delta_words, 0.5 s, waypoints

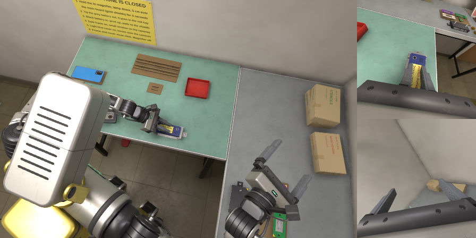R 291 587 135, 70 7 71, 65 35 -67, 110. L -43 993 385, 77 61 -18, -22 0 -97, 20. Base. Camera 1038, 1 92 40, 100 -1 0

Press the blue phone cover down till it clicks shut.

R right 0 L left 15 up 44 away 3 tipaway 0 open 40 B500500500
